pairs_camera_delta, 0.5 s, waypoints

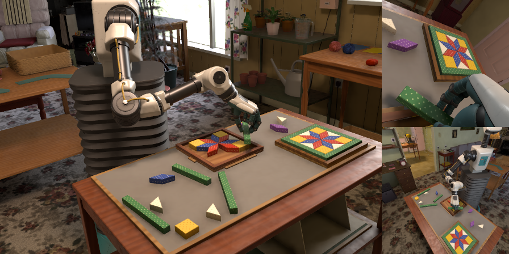R 198 6 1352, 5 92 40, 100 -2 -8, 17, tips 15 31 124, 24 63 125, 6 63 125, -10 43 56, -22 42 51. Base. Camera 656, -5 -91 -41

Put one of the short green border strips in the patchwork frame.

position x=-21 y=-7 z=+40 rotation rx=-1.2 ry=-27.5 rz=-12.4 grip=-15 thumb thumb_x=+1 thumb_y=+11 thumb_z=-3 index index_x=-1 index_y=-5 index_z=-1 middle middle_x=+0 middle_y=-6 middle_z=-2 ring ring_x=+0 ring_y=+0 ring_z=+0 little little_x=+1 little_y=-1 little_z=+1 | base forward=+0 left=+0 turn_left=+0.0
